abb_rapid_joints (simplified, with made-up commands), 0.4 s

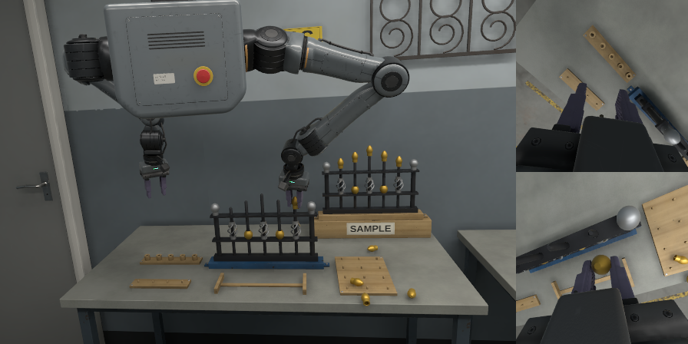R joints -47 74 -26 134 9 -54 94, 194 -330 1032, 35 -6 -94, -41 -91 -9, 25. L joints 93 23 -135 122 -55 -29 -155, 344 162 1074, 19 7 -98, 37 -93 0, 44. Torso joints 697. Base. Camera -1088 -66 1468, 97 -11 -24, -12 -99 -6
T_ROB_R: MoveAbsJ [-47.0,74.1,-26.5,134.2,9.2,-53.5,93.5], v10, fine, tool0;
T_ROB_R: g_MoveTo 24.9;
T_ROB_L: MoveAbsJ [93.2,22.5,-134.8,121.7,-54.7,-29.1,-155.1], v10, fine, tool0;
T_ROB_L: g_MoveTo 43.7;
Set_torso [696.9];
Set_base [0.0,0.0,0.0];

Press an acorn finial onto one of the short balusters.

T_ROB_R: MoveAbsJ [-45.7,74.0,-27.8,132.3,20.6,-47.0,76.0], v150, fine, tool0;
T_ROB_R: g_MoveTo 0.0;
T_ROB_L: MoveAbsJ [93.1,22.5,-134.8,121.6,-54.7,-29.1,-155.1], v10, fine, tool0;
Set_base [-0.1,0.0,0.0];
